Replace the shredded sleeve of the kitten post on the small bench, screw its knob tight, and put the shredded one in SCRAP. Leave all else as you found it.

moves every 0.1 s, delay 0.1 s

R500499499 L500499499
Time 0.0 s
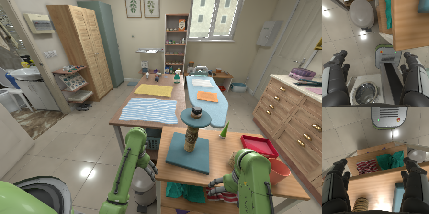C533 R575655307500600500406500534126t518426647i518574647m482574647r482426647e554620238 L476655336500600500594500466126t518574647i518426647m482426647r482574647e459619266

R500497499 L500497499
R500491499e500491500 L500491499e500492500
R500482499e500484500 L500483499e500484500
R499476499e500478500 L500475499e500479501
R499475499e500476500 L499475498e500479501
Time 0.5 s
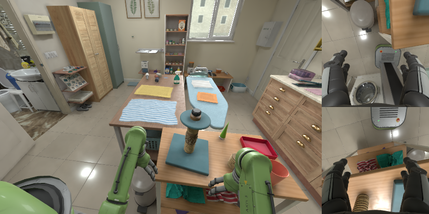C533 R575653307500600500406500534126t518426647i518574647m482574647r482426647e554619238 L476653336500600500594500466126t518574647i518426647m482426647r482574647e459618266

R500476499e500476500 L500476499e500478501
R500478499e500478500 L500477499e500478501
R500478499e500479500 L500478499e500478500
R500480499e500481500 L499481499e500480500
R500486499e500486500 L499486499e500483499
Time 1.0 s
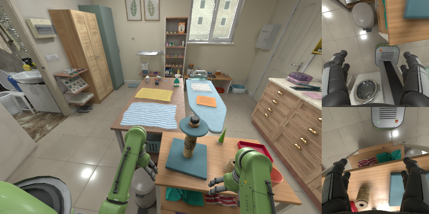C533 R575653307500600500406500534126t518426647i518574647m482574647r482426647e554620238 L476653336500600500594500466126t518574647i518426647m482426647r482574647e459620266

hold
L500499499
R500499499
hold
hold
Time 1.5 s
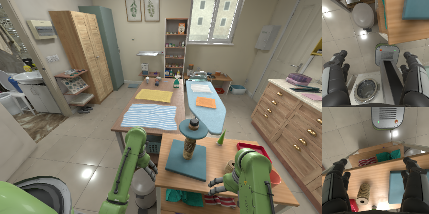C533 R575654307500600500406500534126t518426647i518574647m482574647r482426647e554619238 L476654336500600500594500466126t518574647i518426647m482426647r482574647e459619266

B500500502
B500500513
B500500529
B500500540
B500500539
B500500527
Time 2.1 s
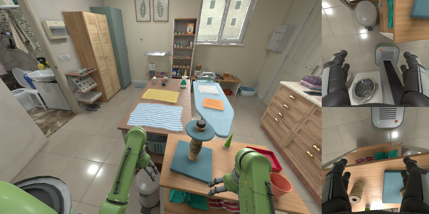C533 R575654307500600500406500534126t518426647i518574647m482574647r482426647e554619238 L476654336500600500594500466126t518574647i518426647m482426647r482574647e459619266

hold
hold
hold
hold
hold
